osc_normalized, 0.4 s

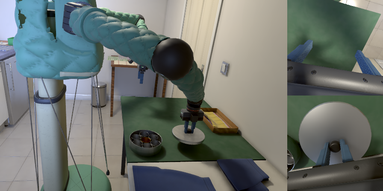R 654 -323 90, 1 0 -100, 100 0 1, 25. L 439 175 213, 0 0 -100, 0 100 0, 108. Base. Camera 226 -1238 646, 16 92 -36, 99 -14 9

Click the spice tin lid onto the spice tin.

[-0.391, -0.025, 0.036, 0.000, 0.000, 0.000, 1.00, -0.001, -0.002, 0.001, 0.000, 0.000, 0.000, -0.96, 0.000, 0.000, 0.000]
